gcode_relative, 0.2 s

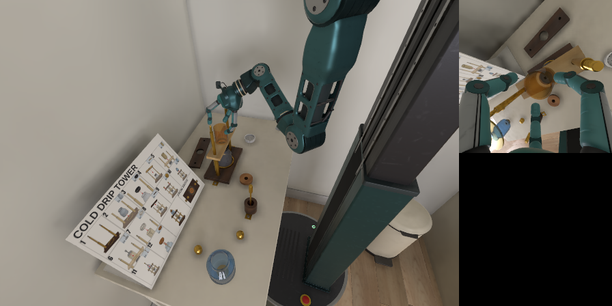R 407 -113 960, 37 18 -91, -82 -41 -41, 71, tips 0 -43 153, 38 22 152, -38 22 152. Base. Camera 94 513 1474, 30 -65 -70, -93 -36 -7

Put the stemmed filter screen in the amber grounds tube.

G91 G1 X-19.1 Y-6.9 Z22.7 A-7.1 B-6.5 C5.1 S50.0
M100 (thumb) 0.0 5.6 0.1
M100 (index) -4.0 -3.2 0.1
M100 (middle) 4.2 -2.2 0.1
